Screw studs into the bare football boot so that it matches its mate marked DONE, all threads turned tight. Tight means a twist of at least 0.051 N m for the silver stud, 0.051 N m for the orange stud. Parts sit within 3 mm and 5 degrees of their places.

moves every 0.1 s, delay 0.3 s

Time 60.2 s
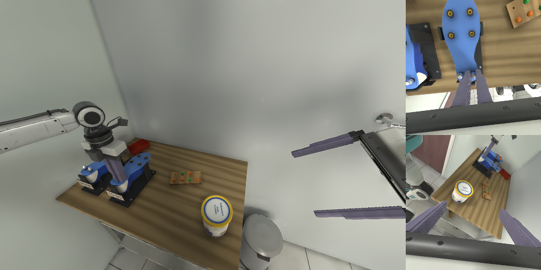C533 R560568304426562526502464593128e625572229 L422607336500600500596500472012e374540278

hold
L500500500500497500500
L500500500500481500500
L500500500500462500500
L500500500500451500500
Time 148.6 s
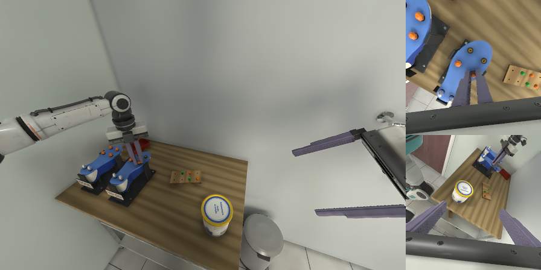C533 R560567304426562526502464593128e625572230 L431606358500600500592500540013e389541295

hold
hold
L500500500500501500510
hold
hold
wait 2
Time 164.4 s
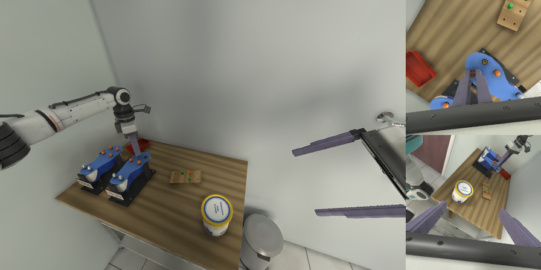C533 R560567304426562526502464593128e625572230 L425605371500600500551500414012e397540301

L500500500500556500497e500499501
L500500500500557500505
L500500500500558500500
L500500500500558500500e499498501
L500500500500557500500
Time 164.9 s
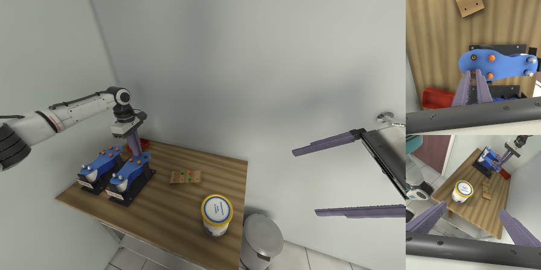C533 R560567304426562526502464593128e625572230 L425605371500600500471500404012e397540301

L500500500500557500500
L500500500500558500500
L500500500500558500500e499498501
L500500500500558500500
L500500500500558500500
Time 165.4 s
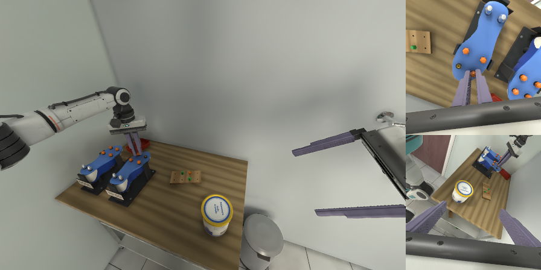C533 R560567304426562526502464593128e625572230 L425605371500600500401500483012e396540301

L500500500500557500500
L500500500500557500500e499498501
L500500500500558500500
L500500500500558500500
L500500500500558500500
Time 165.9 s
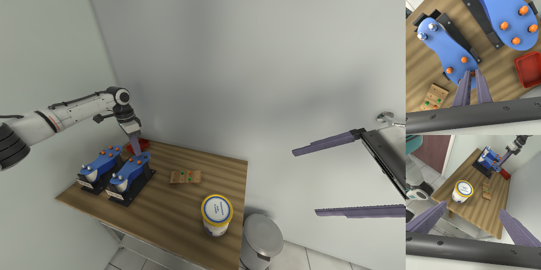C533 R560567304426562526502464593128e625572230 L425605371500600500442500581012e396541301

L500500500500557500500e499498500
L500500500500557500500
L500500500500558500500
L500500500500558500500
L500500500500558500500e499498500
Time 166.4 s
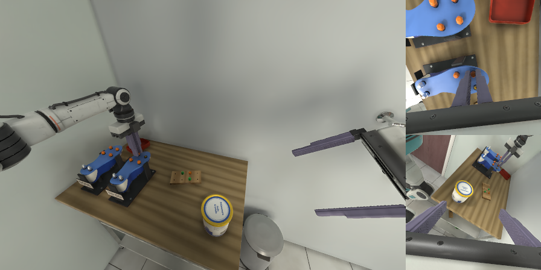C533 R560567304426562526502464593128e625572230 L425605371500600500547500588012e397540301

L500500500500544500500
L500500500500521500500
hold
hold
L500500500500499500510
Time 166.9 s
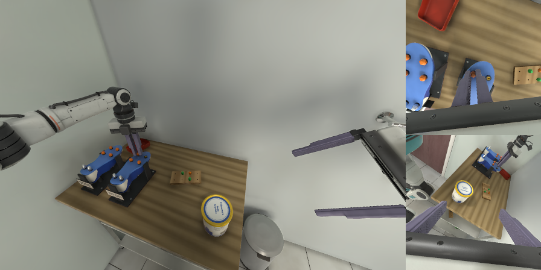C533 R560567304426562526502464593128e625572230 L425606371500600500600500506012e397540301

L500500500500500500508
L500500500500500500500
hold
L500500500500497500500
L500500500500481500500
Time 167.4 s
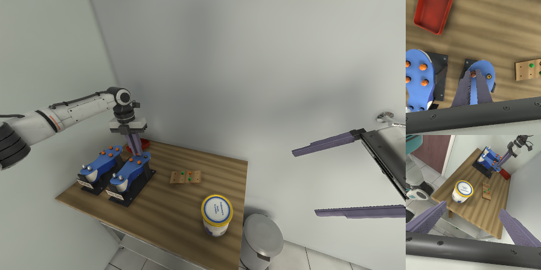C533 R560567304426562526502464593128e625572230 L425606371500600500600500501022e397540301

L500500500500462500500
L500500500500450500500
L500500500500445500500e499498500
L500500500500443500500
L500500500500443500500
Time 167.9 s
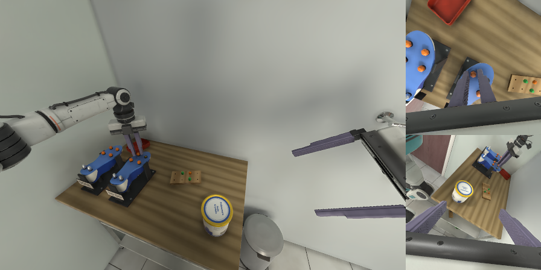C533 R560567304426562526502464593128e625572230 L425606371500600500592500540020e397541301

L500500500500443500500
L500500500500442500500e500498501
L500500500500442500500
L500500500500442500500
L500501500499442500500
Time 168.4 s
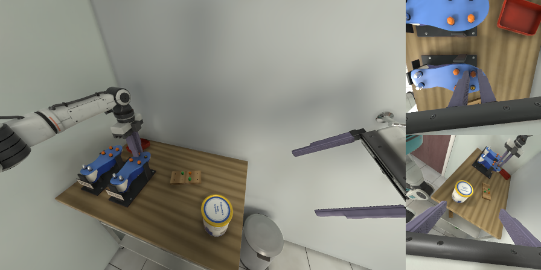C533 R560567304426562526502464593128e625572230 L425606371500600500507500600020e396541301

L500500500499443500500e501498501
L500500500500443500500
L500499500500442500500
L500500500500442500500
L500501500500443500500e499499500
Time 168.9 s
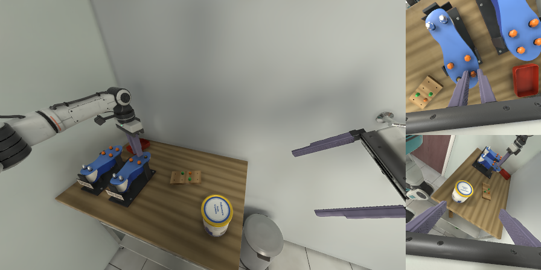C533 R560567304426562526502464593128e625572230 L425606371500600500413500550020e397541301

L500500500500443500500
L500499500500442500500
L501500500500442500500e500499500
L500501500500442500500
L500500500500442500500
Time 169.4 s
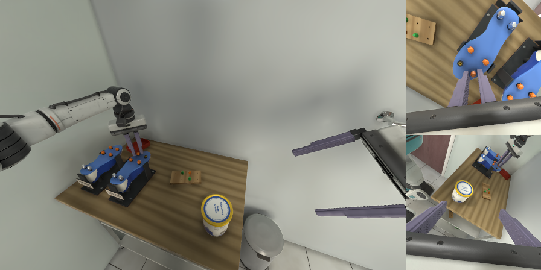C533 R560567304426562526502464593128e625572230 L425605371500600500417500445020e397540301

L500500500500443500500e499499500
L500500500500443500500
L500500500500446500500
L500500500500467500500
L500500500500489500500
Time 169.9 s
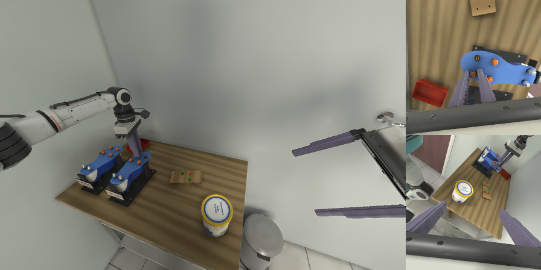C533 R560567304426562526502464593128e625571230 L425605371500600500512500401020e397540302

hold
hold
L500500500500501500489
hold
hold
hold
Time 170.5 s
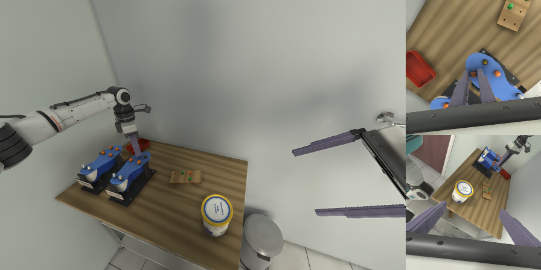C533 R560567304426562526502464593128e625572230 L425605371500600500551500414020e397541302

hold
hold
L500500500500503500497
L500500500500519500497
L500500500500537500497e498497499
L500500500500549500497
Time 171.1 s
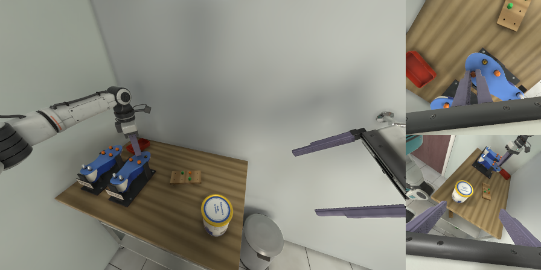C533 R560567304426562526502464593128e625572230 L425605371500600500551500414012e397541302

L500500500500555500505
L500500500500557500500
L500500500500558500500
L500500500500558500500e499498500
L500500500500557500500
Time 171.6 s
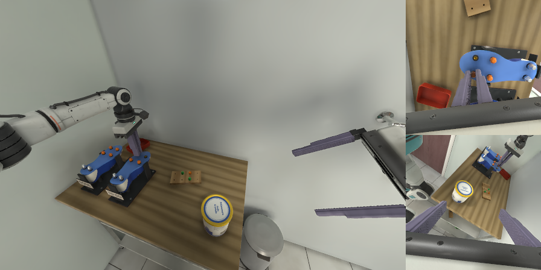C533 R560567304426562526502464593128e625572230 L425605371500600500481500402012e397540302

L500500500500557500500
L500500500500558500500
L500500500500558500500e500498501
L500500500500557500500
L500500500500557500500
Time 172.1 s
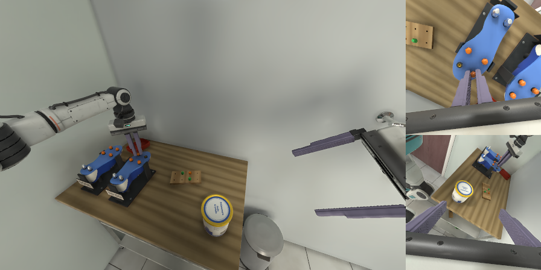C533 R560567304426562526502464593128e625572230 L425606371500600500404500473012e396541301

L500500500500558500500
Re500500501 L500500500500558500500e501497501
L500500500500558500500
L501500500500558500500
L501500500500557501500
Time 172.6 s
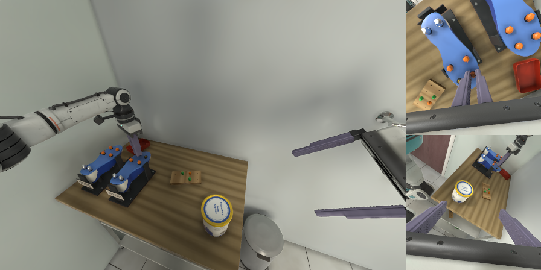C533 R560567304426562526502464593128e625572230 L425606371500600500433500574012e396541301

L501500500500557500500e500498501
L500500500500558500500
L500500499500558500500
L500500499500558500500
L501500500500558500500e500499501
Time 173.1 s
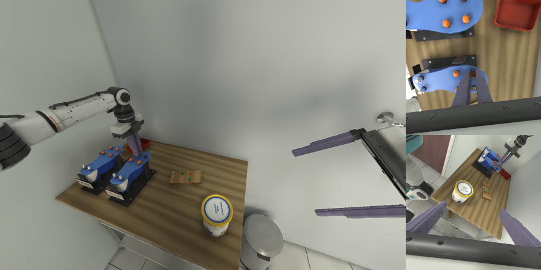C533 R560567304426562526502464593128e625572230 L425606371500600500536500593012e397540301

L501500500500553500500
L500500500500533500500
hold
hold
L500500500500500500500
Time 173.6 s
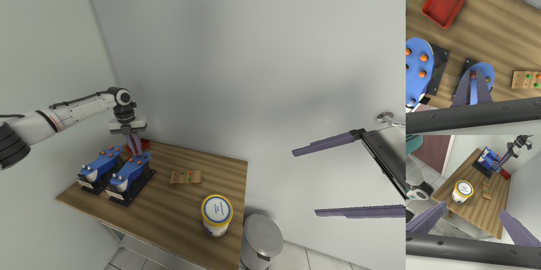C533 R560567304426562526502464593128e625572230 L425606371500600500599500511012e397540301

hold
L500500500500500500510
L500500500500500500508
hold
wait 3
L500500500500497500500
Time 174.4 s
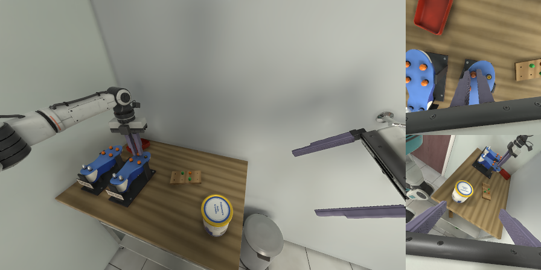C533 R560567304426562526502464593128e625572230 L425606371500600500600500501020e397540301

L500500500500480500500
L500500500500462500500
L500500500500451500500e499498500
L500500500500445500500
L500500500500443500500
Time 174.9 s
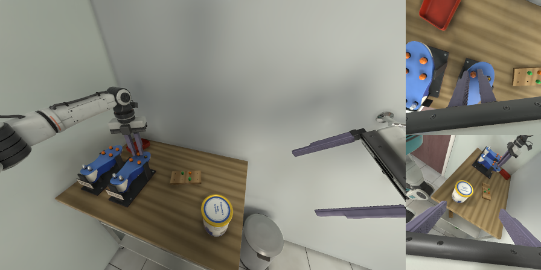C533 R560567304426562526502464593128e625572230 L425606371500600500598500522020e397541302

L500500500500443500500
L500500499500442500500e499498500
L500500499500442500500
L500500500500443500500
L500501500500442500500
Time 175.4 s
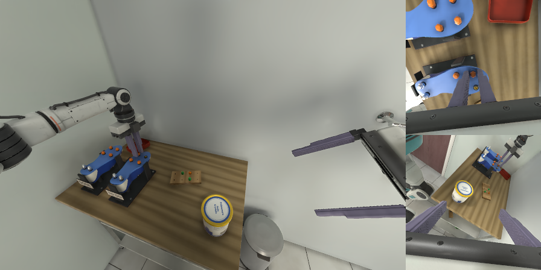C533 R560567304426562526502464593128e625572230 L425606371500600500528500596020e397541301

L500500500500442500500e500499501
L500500500500443500500
L500500501500442500500
L500500500500442500500e500499501
L500500500500443500500
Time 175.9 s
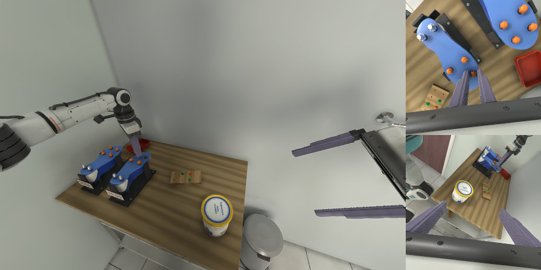C533 R560567304426562526502464593128e625572230 L425606371500600500427500568020e396541301

L500500500500443500500
L500500500500442499500e499498501
L500500500500442500500
L500499500500442500500
L500500500500443500500
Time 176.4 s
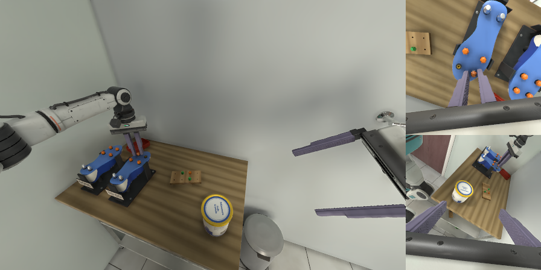C533 R560567304426562526502464593128e625571230 L425606371500600500407500465020e397541301

L499500500500443500500e499499499
L500501499500442500500
L500500500500442500500
L500500500500447500500
L500500500501467500500
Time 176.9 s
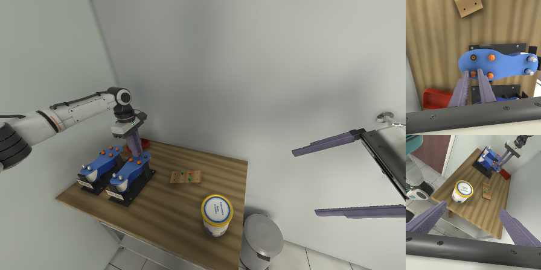C533 R560567304426562526502464593128e625572230 L425606371500600500490500400020e397541302

hold
L500500500500498500500
hold
hold
L500500500500501500489
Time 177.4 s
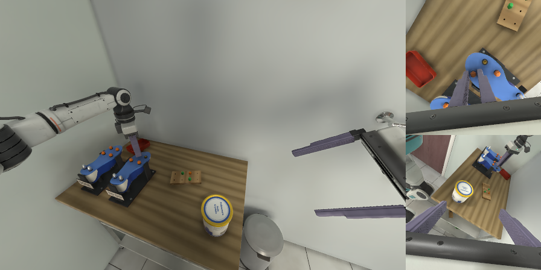C533 R560567304426562526502464593128e625572230 L425606371500600500551500414020e396541301

Le499496500
hold
hold
hold
hold
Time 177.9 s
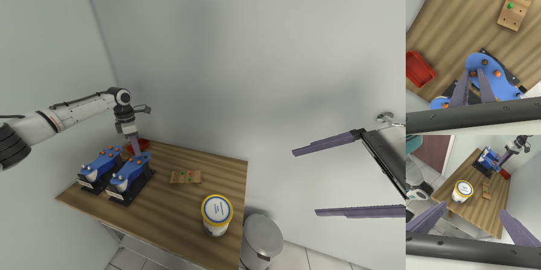C533 R560567304426562526502464593128e625571230 L425606371500600500551500414013e397540301

L500500500500503500497
L500500500500519500497
L500500500500537500497
L500500500500549500497
L500500500500555500505
L500500500500557500500e500498501
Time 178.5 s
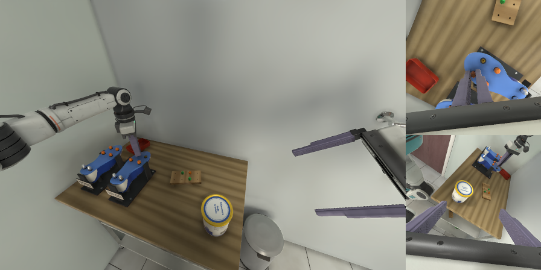C533 R560567304426562526502464593128e625571230 L425606371500600500532500405012e397540301

L500500500499558500500
L500500500499558500500
L500500500500557500500
L500500500500557500500e499497500
L500500500500558500500
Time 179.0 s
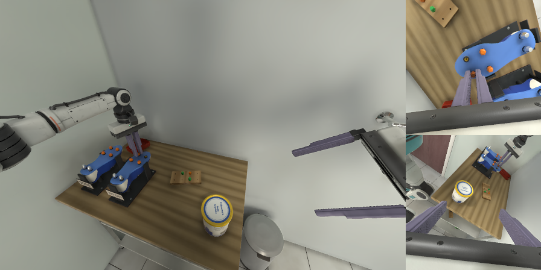C533 R560567304426562526502464593128e625572230 L425606371500600500432500426012e397541301

L500500500500558500500
L500500500500558500500
L500500500500558501500e500498501
L500500499500557501500
L500500500500557500500
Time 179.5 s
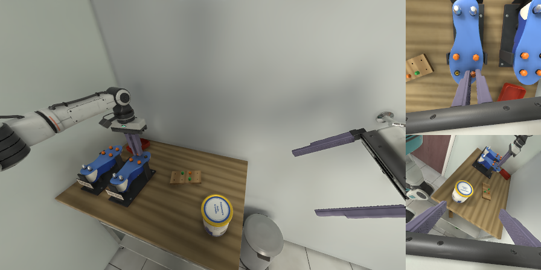C533 R560567304426562526502464593128e625572230 L425606371501600500404500528012e396541301

L500500500500558500500
L500500500500558500500e499498500
L500500500500558500500
L500500500500558500500
L500500500500557500500
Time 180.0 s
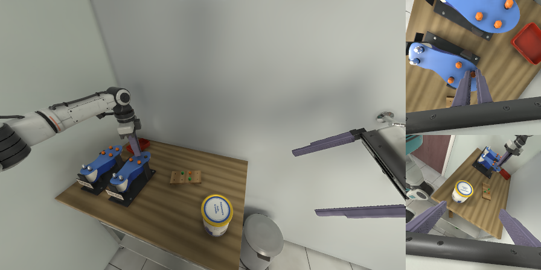C533 R560567304426562526502464593128e625572230 L425606371500600500482500598012e397541301

L500500500500557500500e499498501
L500500500500558500500
L500500500500558500500
L500500500500554500500
L500500500500533500500
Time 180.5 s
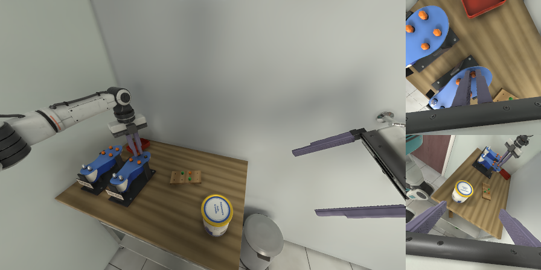C533 R560567304426562526502464593128e625572230 L425606371500600500580500560012e397540302

L500500500500511500500
hold
hold
L500500500500500500510
L500500500500500500508
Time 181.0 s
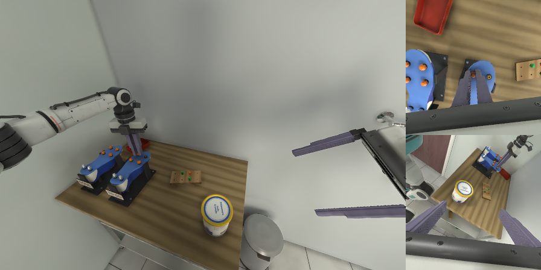C533 R560567304426562526502464593128e625572230 L425606371500600500600500501012e397541302

hold
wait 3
L500500500500496500500
L500500500500480500500e498497499
L500500500500463500500
L500499500500452500500
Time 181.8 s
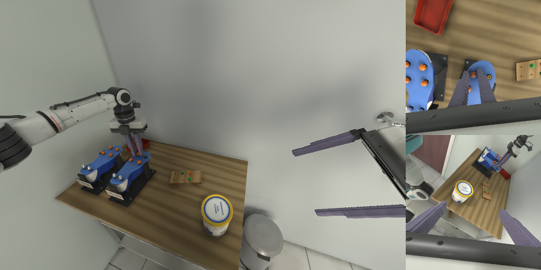C533 R560567304426562526502464593128e625572230 L425606371500600500600500501020e397541302

L500500500500446500500
Re500500500 L500500500501444500500e499498499
L500500500500443500500
L500499500500443500500
L500500500500443500500
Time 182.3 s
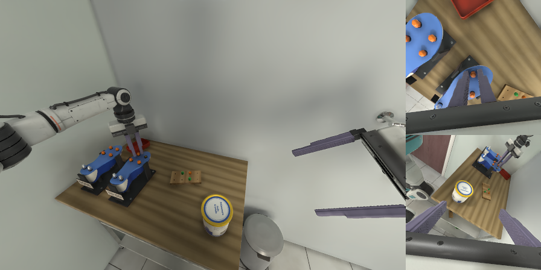C533 R560567304426562526502464593128e625572230 L425606371500600500575500566020e397541302

L500500500500444500500e500499501
L500500500500448500500
L500500500500467500500
hold
L500500500
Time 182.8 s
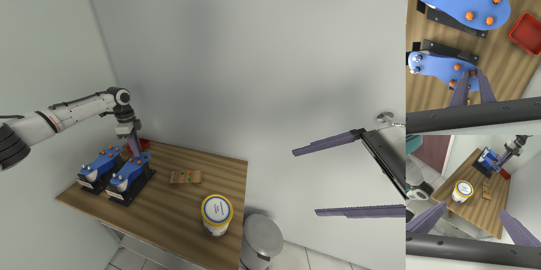C533 R560567304426562526502464593128e625572230 L425606371500600500476500597020e396540301

hold
L501500500500500500489
L500500500
hold
hold
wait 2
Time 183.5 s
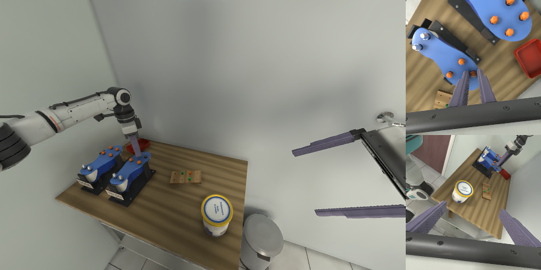C533 R560567304426562526502464593128e625572230 L425606371500600500449500586020e397541301

L500500500500503500500
L500500500500520500497
L500500500500537500497
L500500500500546500497e500498501
L500500500500550500505
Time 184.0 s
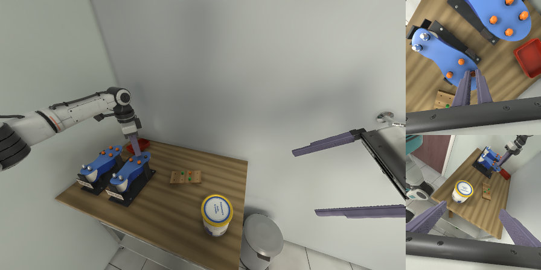C533 R560567304426562526502464593128e625572230 L425606371500600500451500587012e397541301

L500500500500552500500
L500500500500552500500
L500500500500546500500e500498501
L500500500500537500500
L500500500500529500500
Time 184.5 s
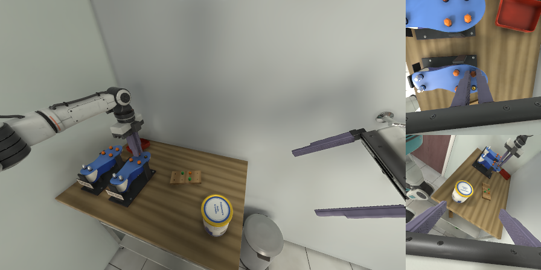C533 R560567304426562526502464593128e625572230 L425606371500600500533500594014e397541301

L500500500500523500500
L500500500500517500500
L500500500500513500500
L500500500500508500500
hold
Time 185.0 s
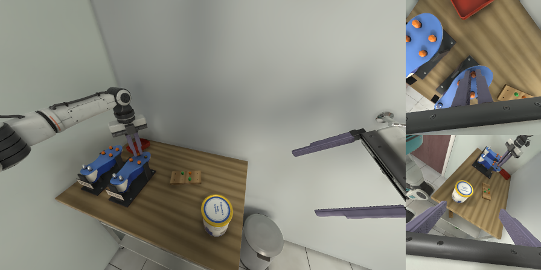C533 R560567304426562526502464593128e625572230 L425606371500600500584500554013e397541301

hold
L500500500500501500510
hold
hold
hold
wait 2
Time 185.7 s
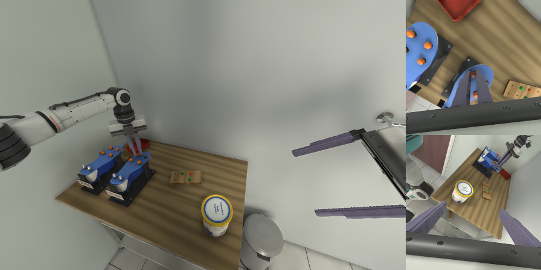C533 R560567304426562526502464593128e625572230 L425606371500600500590500544013e397541301

L500498500
L501488500
L505479499500497500500
L522481497500485500500
L541490495500471500500e515493510
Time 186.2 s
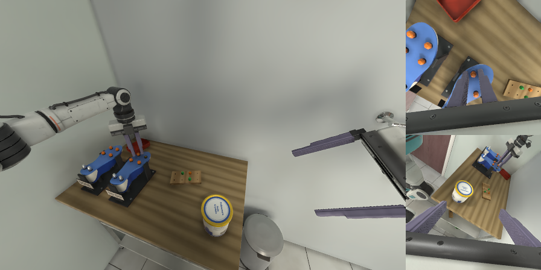C533 R560567304426562526502464593128e625572230 L425605371500600500590500543023e397541301

L550501494500461500500e519497512
L549509493500456500500e520503512
L546514493499454500500e521506510
L544513494500453499500e521505510
L543513494500453500500e522505509
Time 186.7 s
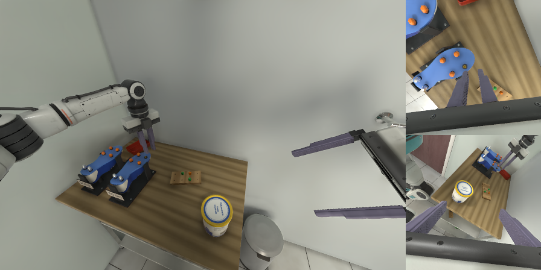C533 R560568304426562526502464593128e625572230 L443600369500600500560500580023e402538305

L543513494500453500500e525504510
L545517494500454500500
L545520494500455499500
L539524495500462499500
L529527496500472500500
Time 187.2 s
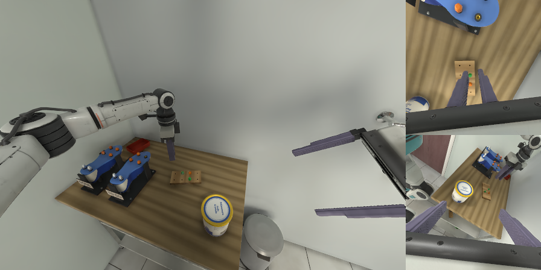C533 R560567304426562526502464593128e625571230 L468607365500600500475500597023e415540311

L516524498501484500500
L507517499501493499500
L501509500
L500503501500500500500
L500500500
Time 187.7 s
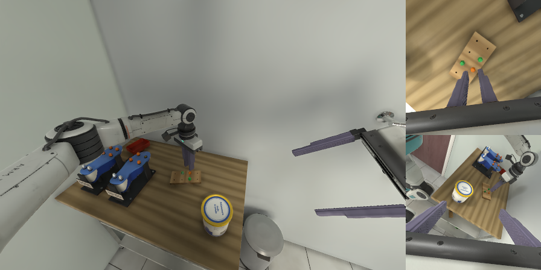C533 R560567304426562526502464593128e625571230 L484620363500600500429500570023e428547313

hold
hold
hold
L500505500500499500500
L500511500
L500514500
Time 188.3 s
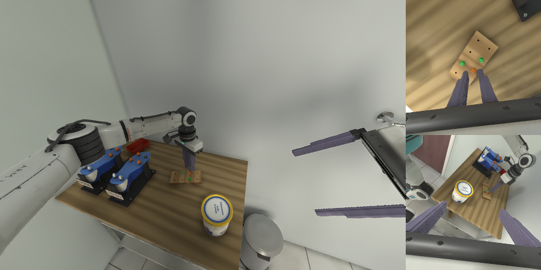C533 R560567304426562526502464593128e625572230 L484621363500600500428500570023e428548313

L500514500
L500511500
L500508500e501500500
L500504500
hold
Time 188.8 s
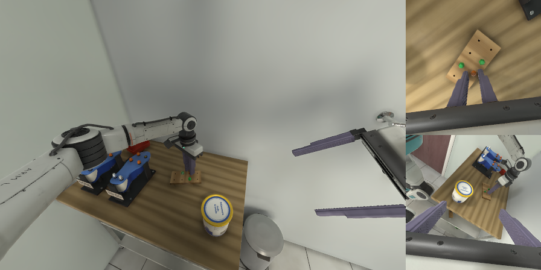C533 R560567304426562526502464593128e625572230 L484628363500600500428500569023e429551313

L500500500500499500500
hold
hold
L500500500500500500486
hold
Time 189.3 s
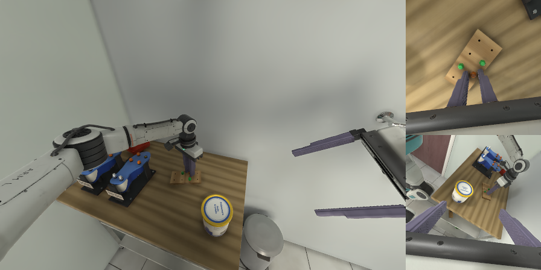C533 R560567304426562526502464593128e625572230 L484629363500600500427500568023e429551313

hold
hold
L500498500
L500487500
L498476500500496500500
L489470501500480500500
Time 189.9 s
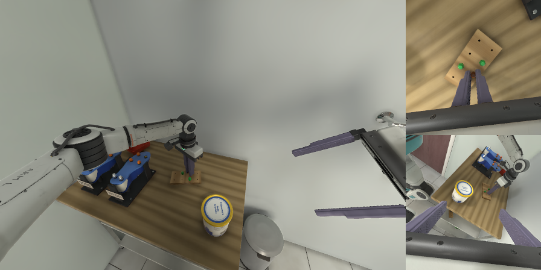C533 R560567304426562526502464593128e625572230 L484629363500600500427500568012e429551313

L479469502500463500500
L475475502499455500500e480487496
L474481502499453500500e480489495
L475485502500453500500e481493495
L476488502500453500500e483495495
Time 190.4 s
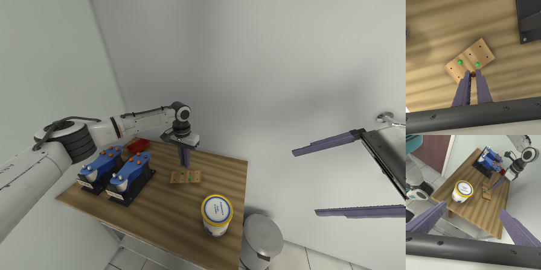C533 R560567304426562526502464593128e625572230 L478615364500600501406500535012e424546313

L476489502500453500500e484494495
L477489502500453500500
L477489502499453500500
L477489502499454500500
L477489502500454500500
